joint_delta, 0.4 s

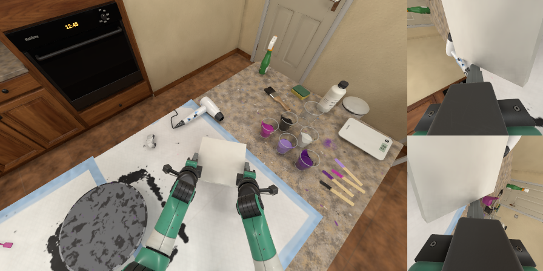R joints -10 20 72 -28 -45 -58, 552 -182 1015, 77 -20 -61, 60 -9 79, 0. L joints -19 35 47 -16 -30 -74, 595 34 1016, 79 -12 -61, -59 16 -79, 0. Torso joints 466. Base. Head 0 57. Camera 270 0 1689, 54 0 -84, 0 -100 0

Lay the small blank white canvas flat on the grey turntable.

R485511498505497499500 L507489536522479479501 T502
